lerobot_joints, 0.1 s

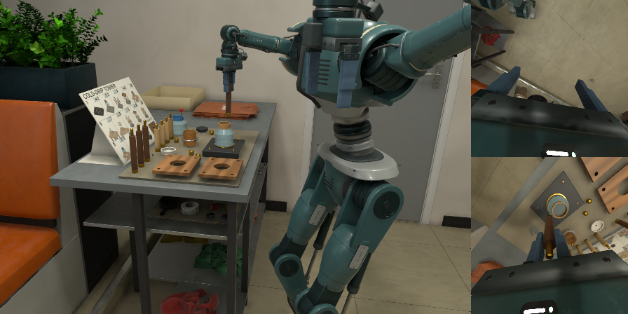R joints 104 112 -92 123 -89 102 -116, 249 -488 262, 1 -1 -100, 79 61 1, 21. L joints 25 118 -6 115 123 -97 19, 290 420 413, 0 0 -100, 0 100 0, 110. Torso joints 456. Base. Camera 603 1025 534, -23 -91 -34, -97 24 2
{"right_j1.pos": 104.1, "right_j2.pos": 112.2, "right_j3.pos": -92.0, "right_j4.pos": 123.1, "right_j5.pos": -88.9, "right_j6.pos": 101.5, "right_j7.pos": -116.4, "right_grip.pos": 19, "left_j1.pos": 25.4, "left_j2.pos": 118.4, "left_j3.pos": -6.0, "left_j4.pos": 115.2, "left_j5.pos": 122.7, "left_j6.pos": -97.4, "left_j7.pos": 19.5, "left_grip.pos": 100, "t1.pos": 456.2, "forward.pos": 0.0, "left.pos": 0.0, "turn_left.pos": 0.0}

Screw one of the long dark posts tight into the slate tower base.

{"right_j1.pos": 100.3, "right_j2.pos": 119.5, "right_j3.pos": -90.4, "right_j4.pos": 126.3, "right_j5.pos": -89.1, "right_j6.pos": 99.9, "right_j7.pos": -131.5, "right_grip.pos": 0, "left_j1.pos": 25.1, "left_j2.pos": 118.4, "left_j3.pos": -5.7, "left_j4.pos": 115.2, "left_j5.pos": 122.7, "left_j6.pos": -97.3, "left_j7.pos": 19.5, "left_grip.pos": 100, "t1.pos": 456.2, "forward.pos": 0.0, "left.pos": -0.1, "turn_left.pos": 0.0}
